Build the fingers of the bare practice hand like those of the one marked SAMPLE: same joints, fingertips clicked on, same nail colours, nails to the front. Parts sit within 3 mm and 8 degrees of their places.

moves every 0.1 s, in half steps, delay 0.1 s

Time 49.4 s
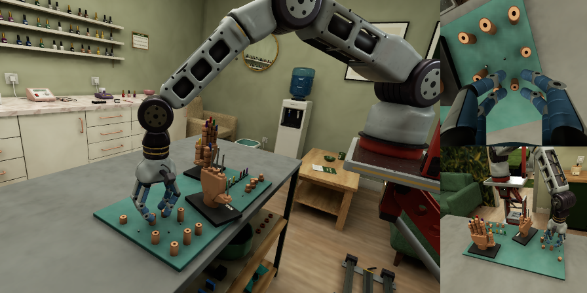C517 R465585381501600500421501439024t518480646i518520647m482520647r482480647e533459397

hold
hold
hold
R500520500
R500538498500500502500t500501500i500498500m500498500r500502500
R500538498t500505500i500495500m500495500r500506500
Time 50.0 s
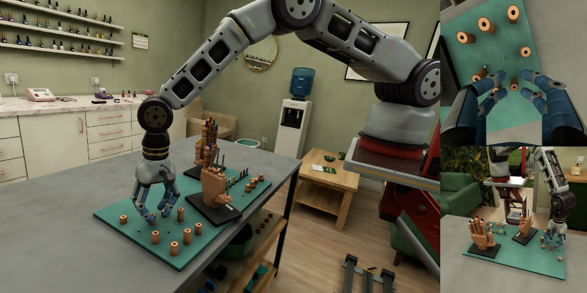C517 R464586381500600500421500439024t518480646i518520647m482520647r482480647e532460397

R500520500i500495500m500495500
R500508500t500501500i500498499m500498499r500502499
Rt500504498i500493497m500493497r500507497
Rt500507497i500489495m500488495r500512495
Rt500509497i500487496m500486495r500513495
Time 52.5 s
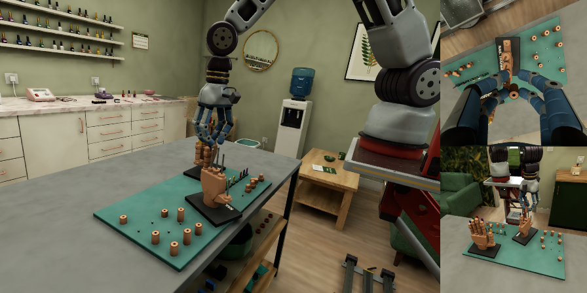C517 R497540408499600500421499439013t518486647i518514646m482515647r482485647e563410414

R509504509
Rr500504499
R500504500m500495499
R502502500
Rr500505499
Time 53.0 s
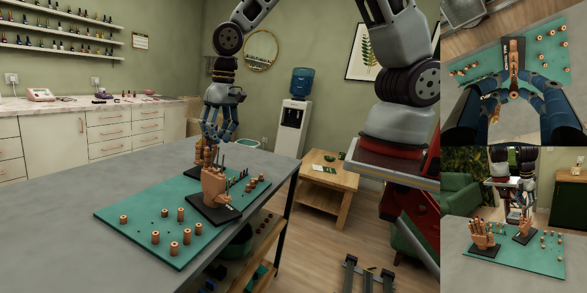C517 R500540410500600500421500439013t518486647i518514646m482515647r482485647e565409415

Rm500495498
hold
Rr500505498
hold
Rr500506498
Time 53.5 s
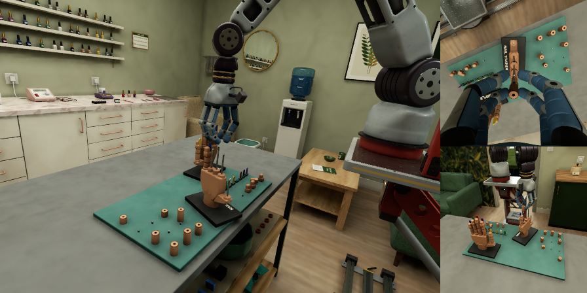C517 R500541410500600500421500439013t518486647i518514646m482515647r482485647e565409415

hold
Rr500506498
R500510498502500498500
R499520494502500496500
R499524494
R500524498m500495498
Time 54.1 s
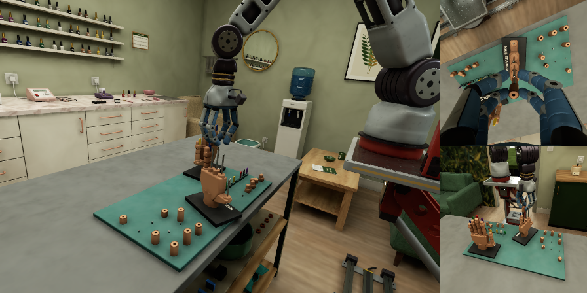C517 R500543410501600501421502439013t518486647i518514646m482515647r482485647e563410415

R500538500
R500554500r500507498
R500562500
R500560500t500498500i500502500m500496498r500505498
R500542500t500495500i500505500m500500498r500500498
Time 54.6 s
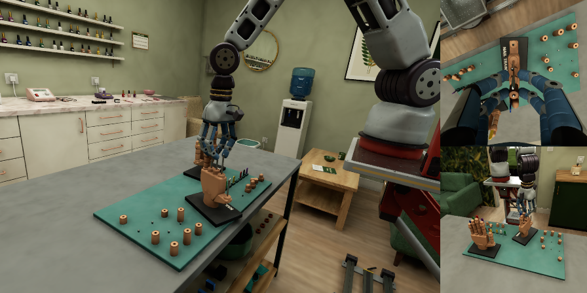C517 R500555410502600501421502439013t518485647i518514646m482515647r482485647e555418414

R500520500t500492500i500508500m500505498r500496498
R500506500m500506499r500495498
Rm500506500r500494499
Rm500504501r500495501
Rm500503501r500496502
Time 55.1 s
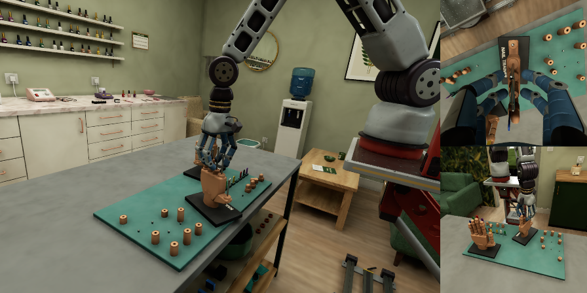C517 R500559410502600501421502439029t518477647i518522647m482521645r482480645e554419414

hold
R500490500m500501501
R500470500
R500444498
R497422494
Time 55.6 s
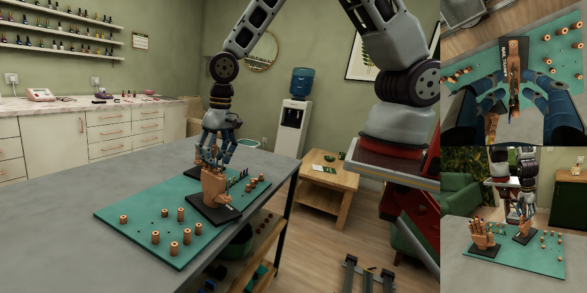C517 R500554410501600501421502439030t518477647i518523647m482523647r482477647e557416414

R488412483t500503500i500497500m500497500r500503500
R476414465t500504499i500495499m500495499r500505499
R464448446500498500500t500501500i500499500m500499500r500501500
R456502433t500501500i500499500m500498500r500502500
R453550427500496500500m500500501r500500501
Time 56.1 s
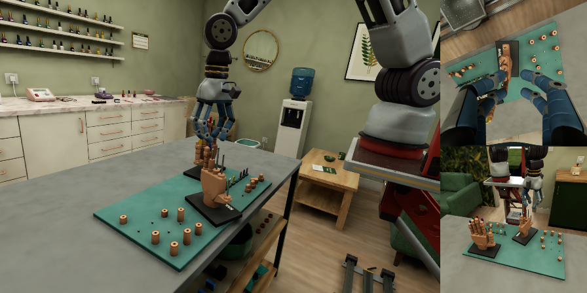C517 R495538401501600501421502438024t518480646i518520646m482520646r482480646e563410412

R456574431498496500500
R460580436498496500500
R461584438498496500500
R460584436498496502500
R461582438
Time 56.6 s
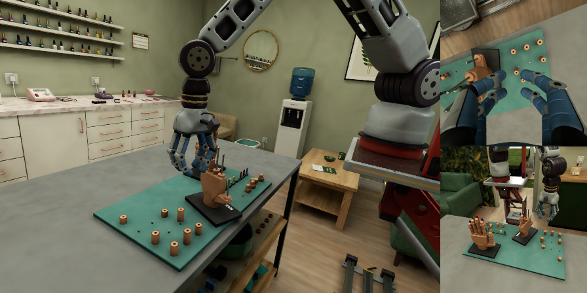C517 R484557384502600501423502436024t518480647i518520646m482520647r482480647e550426401

R461582438498498502500
R461582438498496502500
R463580442
R468570449
R476554463
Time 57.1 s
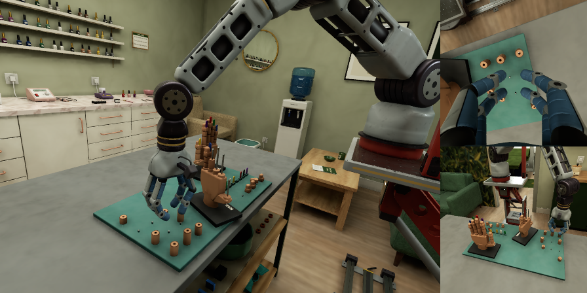C517 R474579367501600500425501434024t518480647i518520646m482520647r482480647e538450389

R483538474
R488522485
R495514491
R498506496
hold
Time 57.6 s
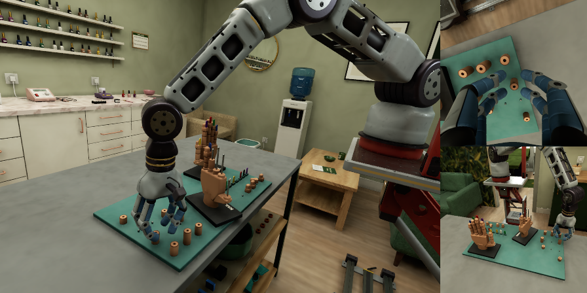C517 R471585363500600500425500434024t518480647i518520646m482520647r482480647e536457387

hold
R500500500
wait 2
R500520500500498500500
R500538500t500502500i500499500m500497499r500503499
R500538500502498500500t500505500i500496500m500494499r500506499
R498520500
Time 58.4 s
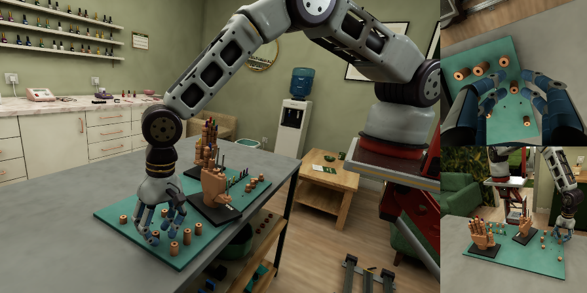C517 R471590363500600500425500433022t518481647i518519646m482519647r482481647e535462386

R500508500i500496500
Rt500502499i500496499m500496499r500504499
Rt500505498i500492497m500491497r500509497
Rt500507496i500489495m500487495r500512495
Rt500506497i500491496m500488495r500512495
